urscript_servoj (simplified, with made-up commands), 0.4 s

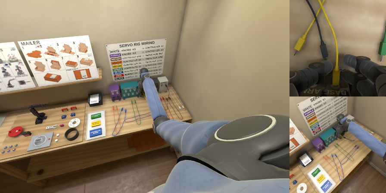R joints 33 12 18 63 -2 -97 -91, 891 -550 52, 1 0 -100, 32 95 1, 16, tips 0 -21 177, 15 18 178, -15 18 178. Torso joints 925. Base. Head -34 45. Camera 126 -52 943, 59 -39 -71, -55 -83 0
servoj([0.5775, 0.2037, 0.3175, 1.0949, -0.0298, -1.6897, -1.5886])
rq_move(228)
set_thumb([0.000, -0.021, 0.177])
set_index([0.015, 0.018, 0.178])
set_middle([-0.015, 0.018, 0.178])
set_torso([0.925])
set_base([0.000, 0.000, 0.0000])
set_head([-0.5860, 0.7838])

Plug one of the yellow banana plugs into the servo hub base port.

servoj([0.5755, 0.2029, 0.3180, 1.0972, -0.0300, -1.6905, -1.5882])
rq_move(254)
set_thumb([0.000, -0.013, 0.177])
set_index([0.015, 0.009, 0.178])
set_middle([-0.015, 0.011, 0.178])
set_base([0.000, 0.000, -0.0005])
set_head([-0.5837, 0.7837])
